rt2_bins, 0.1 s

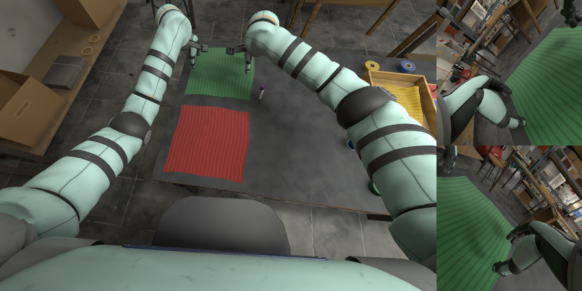R 691 -74 42, 0 0 -100, 100 -7 0, 53, tips 13 7 104, 17 72 105, 3 72 105. L 706 125 43, -1 1 -100, -100 8 1, 53, tips 13 -7 105, 18 -72 105, 3 -72 105. Base. Camera 191 4 493, 35 3 -94, 5 -100 -1

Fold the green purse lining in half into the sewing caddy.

0 129 128 123 128 128 128 88 128 128 128 128 128 128 128 128 128 129 128 124 128 128 128 88 128 128 128 128 128 128 128 128 128 128 128 128
